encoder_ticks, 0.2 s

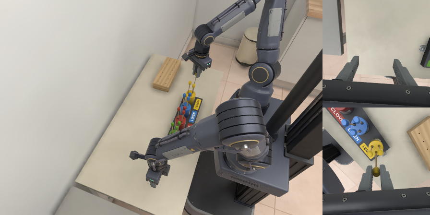R joints 23 16 42 121 -36 59 -16, 352 -172 241, 0 0 -100, 85 -53 1, 14. L joints 11 20 -13 119 -24 36 -4, 360 344 147, 0 0 -100, 0 -100 0, 70. Torso joints 583. Base. Camera 252 635 1023, 19 -56 -80, -94 -35 2
2306,2235,2527,3429,1639,2717,1861,14,2171,2280,1898,3398,1774,2455,2005,70,583,0,0,2048

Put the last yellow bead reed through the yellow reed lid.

2304,2288,2506,3457,1570,2664,1915,10,2171,2280,1897,3398,1774,2455,2005,70,583,0,0,2048
